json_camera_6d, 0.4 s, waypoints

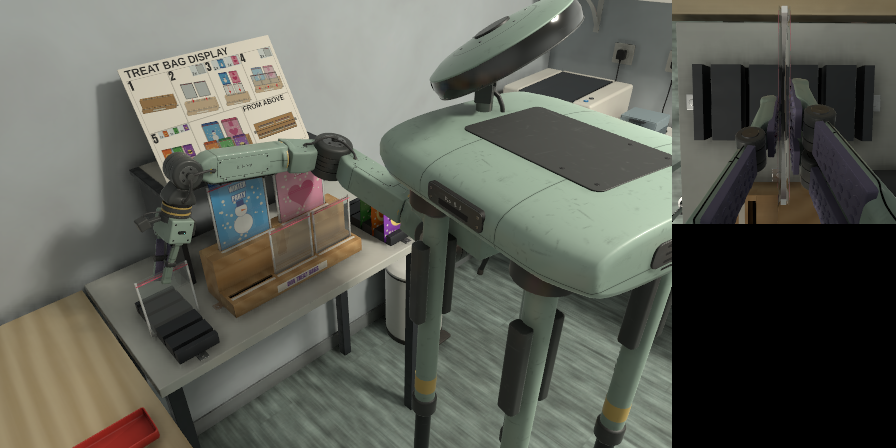R -386 115 1203, -25 93 28, -64 -37 67, 7. Base. Camera 862, -6 -85 -53
{"arm": {"position": [-0.386, 0.115, 1.203], "rotation": [-0.726, 0.016, -0.687, -0.642, -0.374, 0.670], "gripper": 0.007}, "base": [0.000, 0.000, 0.000]}

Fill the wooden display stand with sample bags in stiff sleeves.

{"arm": {"position": [-0.383, 0.089, 1.185], "rotation": [-0.726, 0.015, -0.687, -0.642, -0.374, 0.670], "gripper": 0.000}, "base": [0.000, 0.000, 0.000]}
